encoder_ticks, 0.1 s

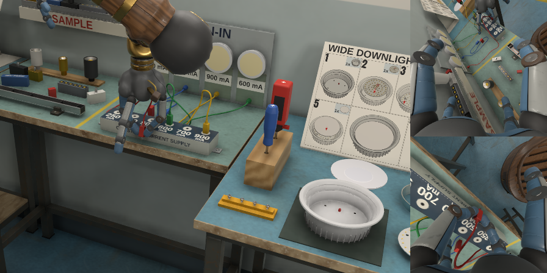R joints 60 56 -115 107 49 -81 -48, 535 -209 818, 0 0 -100, -29 96 0, 9, tips 0 -14 178, 128 0 171, 1 15 178, -127 0 171. L joints 49 23 -38 106 67 -106 34, 647 213 1066, 16 -72 -67, -97 -25 4, 195, tips 0 110 179, 110 0 179, 0 -110 179, -110 0 179. Torso joints 484. Camera -372 -1094 1476, 71 53 -47, 62 -78 6
2733,2682,745,3269,2610,1129,1497,9,0,-14,178,128,0,171,1,15,178,-127,0,171,2605,2310,1619,3255,2805,840,2434,195,0,110,179,110,0,179,0,-110,179,-110,0,179,484

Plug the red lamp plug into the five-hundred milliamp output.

2755,2687,734,3303,2593,1131,1509,0,0,-9,176,128,0,170,0,7,174,-128,0,170,2605,2309,1619,3256,2805,839,2435,195,0,110,179,110,0,179,0,-110,179,-110,0,179,484
